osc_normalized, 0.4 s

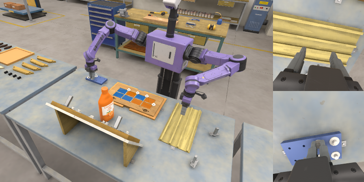R 475 -470 35, 0 0 -100, 14 -99 0, 11. L 440 350 108, 0 0 -100, -99 -14 0, 67. Base. Camera 1292 537 865, -66 -44 -61, -58 82 4

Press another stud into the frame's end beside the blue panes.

[0.010, 0.370, 0.203, 0.000, 0.000, 0.000, 1.00, 0.000, 0.000, 0.000, 0.000, 0.000, 0.000, -0.42, 0.000, 0.000, 0.000]
